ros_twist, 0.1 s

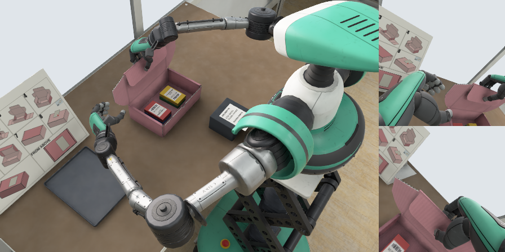R 604 54 196, 0 1 -100, 97 24 0, 10, tips 15 30 123, 21 56 124, 4 53 124, -13 52 122, -28 54 109. L 544 260 192, 18 -92 -36, -98 -19 -1, 47, tips 15 -16 124, 21 -78 125, 4 -78 125, -12 -79 122, -27 -80 109. Base. Camera -107 746 1164, 34 -49 -80, -80 -60 3

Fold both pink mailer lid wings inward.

right_twist: {linear: {x: 0.000, y: 0.000, z: 0.000}, angular: {x: 0.00, y: 0.00, z: 0.00}}
right_gripper: {position: 0.000}
right_thumb: {thumb_x: 0.000, thumb_y: 0.000, thumb_z: 0.000}
right_index: {index_x: 0.000, index_y: 0.000, index_z: 0.000}
right_middle: {middle_x: 0.000, middle_y: 0.000, middle_z: 0.000}
right_ring: {ring_x: 0.000, ring_y: 0.000, ring_z: 0.000}
right_little: {little_x: 0.000, little_y: 0.000, little_z: 0.000}
left_twist: {linear: {x: 0.000, y: 0.000, z: 0.000}, angular: {x: 0.00, y: 0.00, z: 0.00}}
left_gripper: {position: 0.047}
left_thumb: {thumb_x: 0.000, thumb_y: 0.000, thumb_z: 0.000}
left_index: {index_x: 0.000, index_y: 0.000, index_z: 0.000}
left_middle: {middle_x: 0.000, middle_y: 0.000, middle_z: 0.000}
left_ring: {ring_x: 0.000, ring_y: 0.000, ring_z: 0.000}
left_little: {little_x: 0.000, little_y: 0.000, little_z: 0.000}
cmd_vel: {linear: {x: 0.000, y: 0.000}, angular: {z: 0.00}}
